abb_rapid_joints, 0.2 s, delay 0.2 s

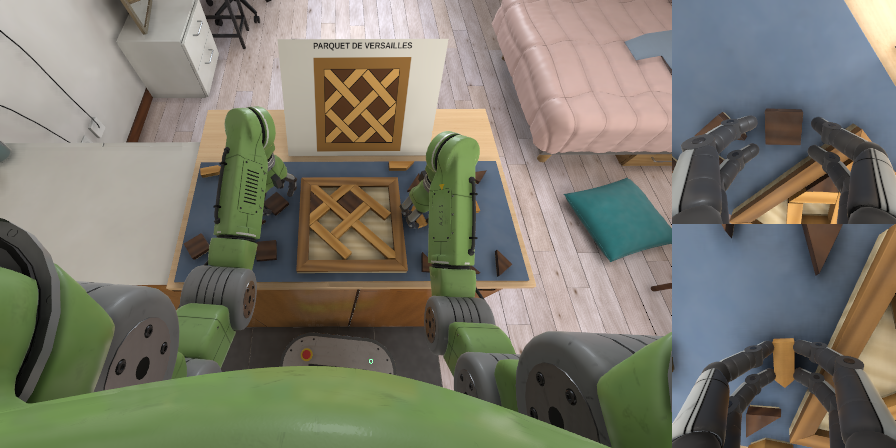R joints -3 0 23 88 122 146 10, 480 -177 33, 0 0 -100, -41 91 0, 20, tips 18 -18 147, 18 18 147, -18 18 146, -18 -18 147. L joints 1 -14 58 62 130 135 -90, 488 206 54, 0 0 -100, 79 -62 0, 59, tips 18 38 147, 18 -38 146, -18 -37 147, -18 37 147. Torso joints 747. Base. Head 5 64. Camera 94 6 752, 43 4 -90, 9 -100 0
T_ROB_R: MoveAbsJ [-2.9,0.5,23.3,87.9,121.7,145.6,10.2], vmax, fine, tool0;
T_ROB_R: g_MoveTo 19.8;
T_ROB_R: Set_thumb [18.3,-17.9,146.7];
T_ROB_R: Set_index [18.4,17.9,146.8];
T_ROB_R: Set_middle [-18.4,18.1,146.4];
T_ROB_R: Set_ring [-18.4,-17.7,146.8];
T_ROB_L: MoveAbsJ [1.1,-13.9,58.1,62.3,129.7,134.9,-89.6], vmax, fine, tool0;
T_ROB_L: g_MoveTo 59.5;
T_ROB_L: Set_thumb [18.4,37.7,146.9];
T_ROB_L: Set_index [18.4,-37.7,146.3];
T_ROB_L: Set_middle [-18.4,-37.3,146.7];
T_ROB_L: Set_ring [-18.4,37.3,146.5];
Set_torso [747.0];
Set_base [0.0,0.0,0.0];
Set_head [5.4,64.3];

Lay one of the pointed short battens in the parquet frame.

T_ROB_R: MoveAbsJ [-3.4,-0.3,28.1,86.7,115.9,152.7,7.4], vmax, fine, tool0;
T_ROB_R: g_MoveTo 4.8;
T_ROB_R: Set_thumb [18.3,-8.7,143.0];
T_ROB_R: Set_index [18.4,5.1,141.2];
T_ROB_R: Set_middle [-18.4,5.8,141.2];
T_ROB_R: Set_ring [-18.4,-4.1,141.1];
T_ROB_L: Set_thumb [18.4,37.0,146.9];
T_ROB_L: Set_index [18.4,-37.9,146.2];
T_ROB_L: Set_middle [-18.4,-37.7,146.7];
T_ROB_L: Set_ring [-18.4,37.8,146.5];
